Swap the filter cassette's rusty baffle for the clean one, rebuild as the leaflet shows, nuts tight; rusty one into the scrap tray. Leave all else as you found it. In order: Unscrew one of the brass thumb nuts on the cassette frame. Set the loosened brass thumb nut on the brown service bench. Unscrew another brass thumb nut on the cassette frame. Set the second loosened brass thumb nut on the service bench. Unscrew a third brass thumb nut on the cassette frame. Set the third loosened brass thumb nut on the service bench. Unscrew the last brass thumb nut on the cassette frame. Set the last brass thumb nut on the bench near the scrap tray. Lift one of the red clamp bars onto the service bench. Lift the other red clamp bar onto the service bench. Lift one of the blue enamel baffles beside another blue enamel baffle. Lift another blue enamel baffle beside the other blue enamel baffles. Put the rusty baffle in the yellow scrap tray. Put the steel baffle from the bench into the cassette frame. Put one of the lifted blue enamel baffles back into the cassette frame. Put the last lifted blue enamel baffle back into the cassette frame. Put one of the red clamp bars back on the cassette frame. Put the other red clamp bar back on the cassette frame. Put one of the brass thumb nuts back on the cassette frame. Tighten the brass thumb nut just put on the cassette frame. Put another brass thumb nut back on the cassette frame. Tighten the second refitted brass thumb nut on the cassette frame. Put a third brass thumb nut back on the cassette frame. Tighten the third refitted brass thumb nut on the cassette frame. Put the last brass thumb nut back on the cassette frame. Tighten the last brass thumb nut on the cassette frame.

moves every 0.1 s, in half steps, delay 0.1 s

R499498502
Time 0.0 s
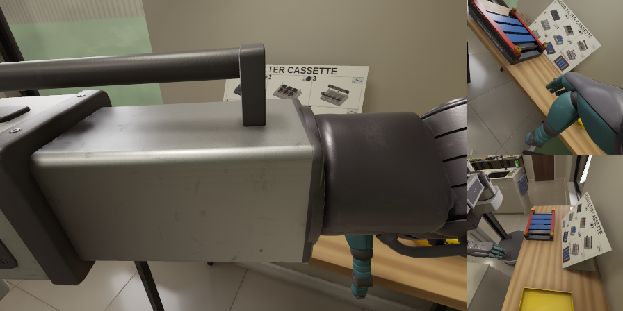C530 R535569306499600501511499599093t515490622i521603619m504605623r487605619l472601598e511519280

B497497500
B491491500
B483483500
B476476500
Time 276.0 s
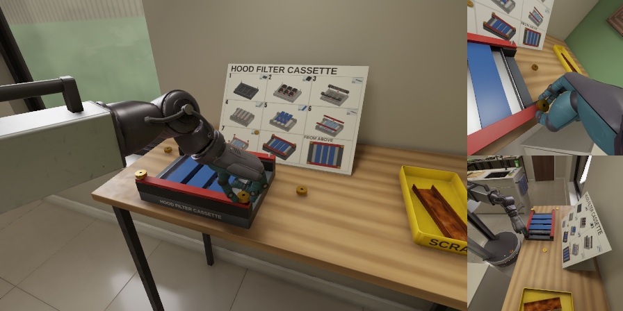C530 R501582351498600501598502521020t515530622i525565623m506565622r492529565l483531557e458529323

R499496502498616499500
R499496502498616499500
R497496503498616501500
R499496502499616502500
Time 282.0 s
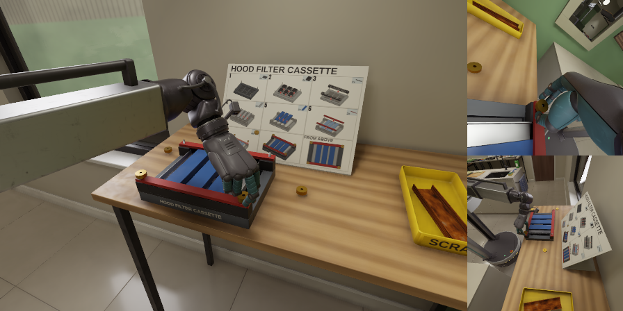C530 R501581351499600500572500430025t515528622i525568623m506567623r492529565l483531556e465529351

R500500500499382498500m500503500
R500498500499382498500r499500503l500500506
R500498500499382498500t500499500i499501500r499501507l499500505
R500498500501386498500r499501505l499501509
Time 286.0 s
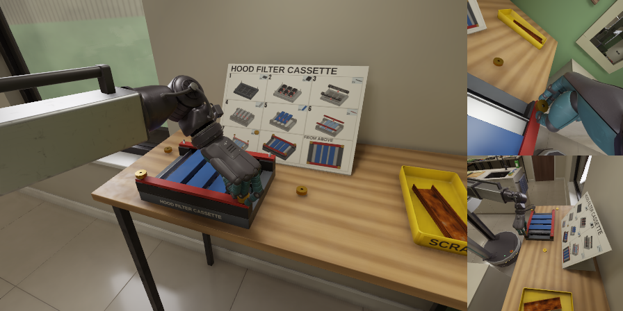C530 R501582351500600501586501449020t514530622i524565623m506563622r492528565l483531557e460529342

R499498504499616502500
R501498504499602502500t503507498i499493499m500497499l501500500
R501498504498556501500t501502500i500498500m500499500r500500499l501500500
R501498502498502501500t500499500i500501500m500501500r500500501l499500500
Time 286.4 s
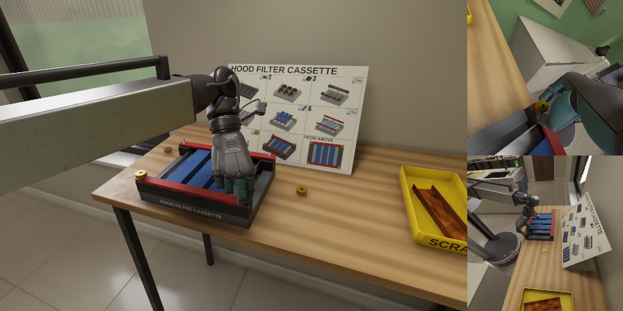C530 R501581351500600501515500401020t514530622i524565623m506564622r492528565l483531557e476529359

R499498502499444502500r500500501l500500501
R499498502498402501500t500499500i500501500m500501500r499500500
R499498502499386498500i500501500m500501500r500500499
R501500502499384498500t500496500i500504500m500503500r500500499
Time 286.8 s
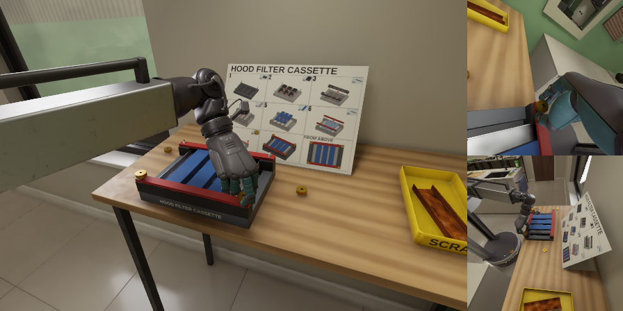C530 R501581351499600500550500413023t514528622i524567623m505566623r492528565l483531557e469529354

R500500500499384498500t500495500i500506500m500506500r500500503l500500502
R500500500499384498500t501496500i499504500m501506500r499501506l500501509
R498500501499384498500i499502499m501503500l500501507
R500500500499386498500l500500504
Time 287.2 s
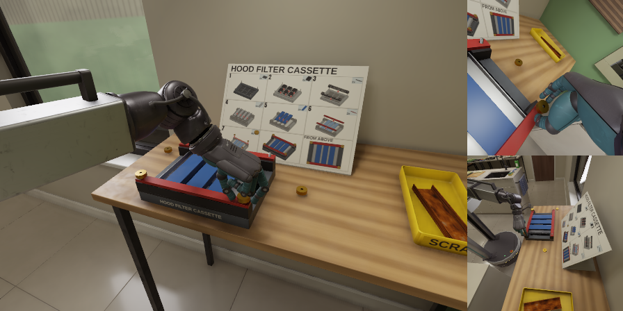C530 R501581351499600500599501484033t514524622i524571624m506571623r492529568l483531560e458529334

R500498500502390499500r500501503l500500505
R502498499502394499500r500501503l500500505
R502498499502396499500r500501503
R502500501500396500500r500501503
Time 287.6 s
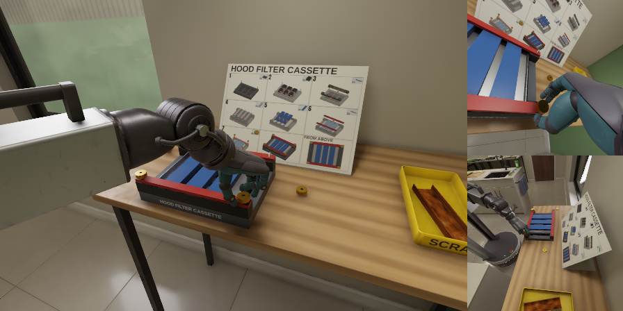C530 R501581351500600499571501570034t515523622i523572623m506572623r492530575l482531567e464529315

R502500501500392500500r500501503l500501502
R502500501501386502500l500501502
R501500504501384502500l500501502
R501500504501384502500
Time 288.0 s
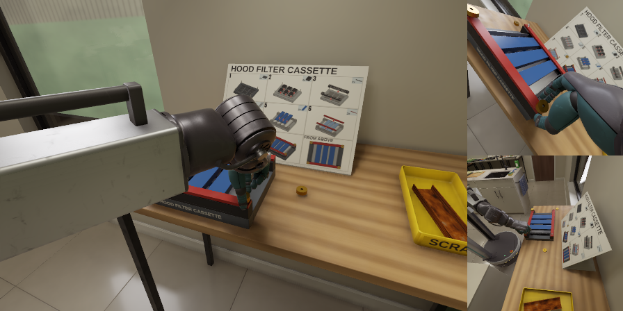C530 R501581351501600499495501600034t515523622i523572623m506572623r492531578l482532569e482529310

R501500504501384502500
R501500502499384502500t500501500
R499500502497384503500t500505500i500497500m500496500
R499500504497386503500i500493500m500492500
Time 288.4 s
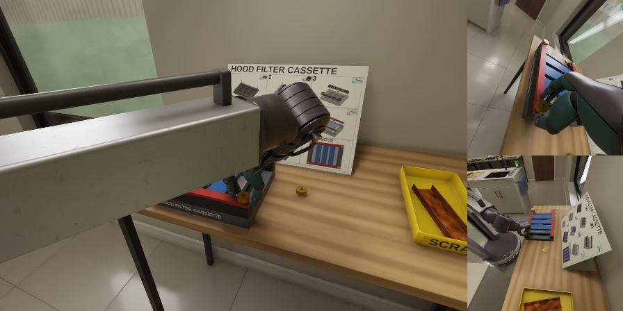C530 R502581351501600500420501560033t515524622i523572623m506572623r492532578l482532570e503529321

R499500504499424502500t500505500i500491500m500496500
R499498502499470502500t500505500i500496500m500495500
Rt500500499i501500500m499500500
Rt500505498i500499499m500498499r500500499
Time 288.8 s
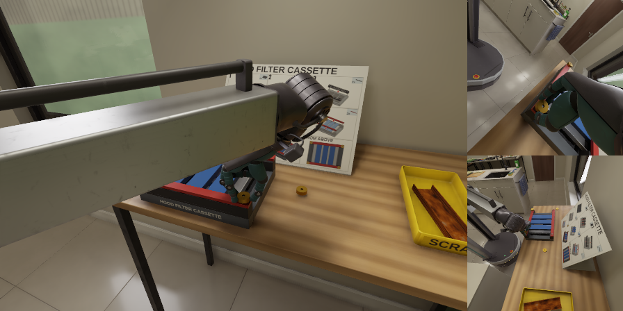C530 R501581351500600501402500519023t515528622i524566623m506566623r492532578l482532570e509529335

R499500502500502500500t501509497i499496499m500496498r500499496l501499497
R501500502500536500500t500505499i499498500m500498499
R501500502500578500500t500506499i499498500m500498500r500499496l502499496
R498500501500598500500t500506498i499496499m500497499r500499496l502499496
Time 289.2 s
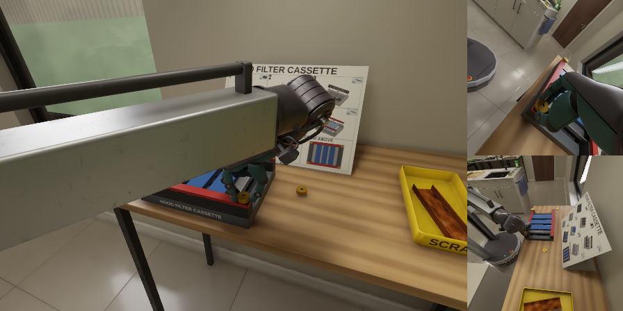C530 R502581352500600500407500538022t515529622i524566623m506566622r492531575l482531567e509529333

R500500500502604499500t501508498m500496499r500499496
R500500500502604499500t503509498i500495499r500499496l501499496
R498498499502604499500t504510497i500495499m500497499r500499496l501500496
R498498499501604498500i499494499r500499496
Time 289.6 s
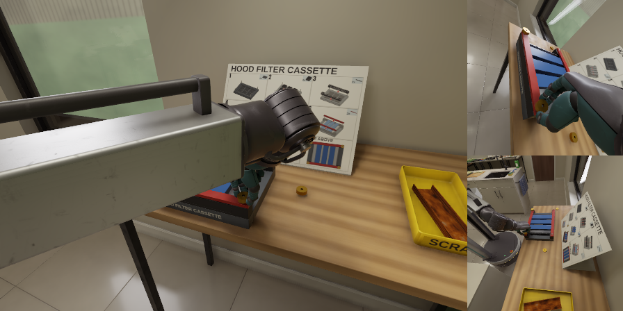C530 R502581351499600499461500592020t513530621i524565623m506564622r492530572l484530563e498529316

R496498501501604498500t504511497i499493499m500496499r500499496l501500498
R496498501501604498500r500499496l500500498
R496498501501604498500r500499496
R495498503501604498500
